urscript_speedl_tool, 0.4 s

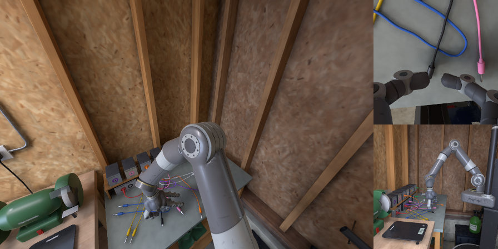R -148 790 370, 13 99 0, 87 -11 48, 16, tips 0 -21 158, 30 124 157, 0 18 160, -30 122 159. Base. Camera 847, 0 49 87, 100 0 0

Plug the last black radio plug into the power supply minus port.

speedl(in_tool([-0.002, -0.003, 0.039, 0.02, -0.03, 0.25]), a=5)
rq_move(227)
set_thumb([0.000, 0.000, 0.000])
set_index([0.000, 0.000, 0.000])
set_middle([0.000, 0.000, 0.000])
set_ring([0.000, 0.000, 0.000])
set_base([0.000, 0.000, 0.000])
